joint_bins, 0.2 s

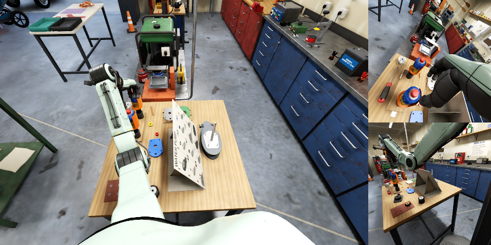R joints 17 48 79 -21 -95 29, 765 -271 1104, 1 0 -100, 58 -81 0, 64, tips 19 12 149, 28 95 150, 5 95 150, -16 96 146. Torso joints 686. Base. Head -42 49. Camera 88 -52 1664, 49 -44 -75, -67 -74 0

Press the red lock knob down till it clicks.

128 130 138 127 116 124 135 128 129 128 128 128 128 128 128 128 128 128 128 128 128 128 128 128 128
